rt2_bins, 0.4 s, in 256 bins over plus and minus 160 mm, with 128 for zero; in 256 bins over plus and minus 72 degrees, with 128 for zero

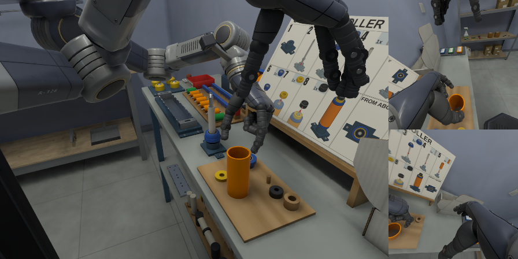R 491 -57 307, 0 0 -100, 100 0 0, 96, tips 15 -12 123, 21 106 124, 4 106 125, -13 107 122, -28 104 102. L 450 76 148, -34 -33 -88, -69 73 -1, 40, tips 15 -9 124, 15 -85 126, 7 -44 74, -10 -41 66, -21 -39 60. Base. Camera 379 -351 412, -4 88 -48, 100 1 -7

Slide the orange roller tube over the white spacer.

0 128 128 128 128 128 128 0 128 128 128 128 128 128 128 128 128 128 128 128 128 128 128 129 129 99 128 128 127 161 128 124 128 128 131 128 128 128 128 128 128 128 128 128 128 128 128 128
